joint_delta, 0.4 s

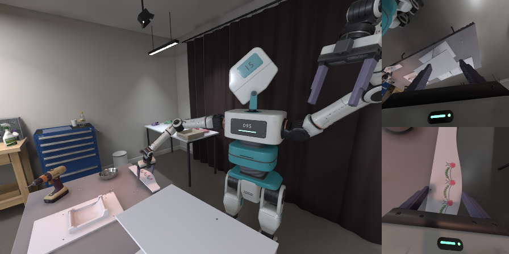R joints 78 71 -121 55 82 -53 -82, 361 -748 45, -9 -43 -90, -98 19 1, 107. L joints 160 48 -113 70 126 -113 -2, 406 336 663, 30 -17 -94, 49 87 0, 90. Torso joints 402. Base. Camera 1025 323 703, -75 -63 -22, -64 77 -3

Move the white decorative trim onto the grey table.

R443461508445533532492490 L500501500500500500500500 B500500500
